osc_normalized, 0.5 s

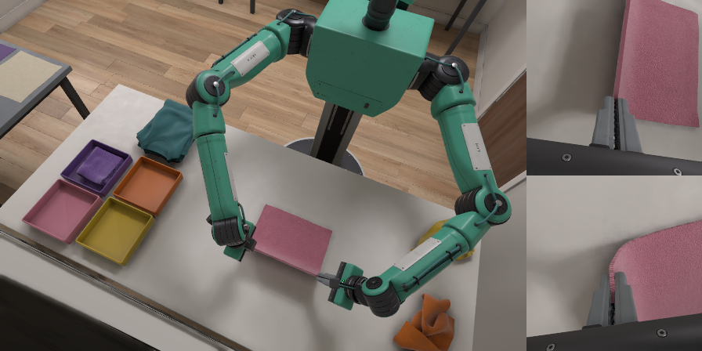R 703 -111 70, -18 17 -97, -98 0 18, 3. L 707 133 103, -14 -59 -80, -98 0 18, 3. Base. Camera 978 22 1049, -47 -17 -86, -40 91 4

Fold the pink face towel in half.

[-0.199, -0.007, 0.115, -0.009, -0.275, -0.002, 0.94, -0.235, -0.003, 0.124, -0.001, -0.265, 0.001, 0.94, 0.000, 0.000, 0.000]
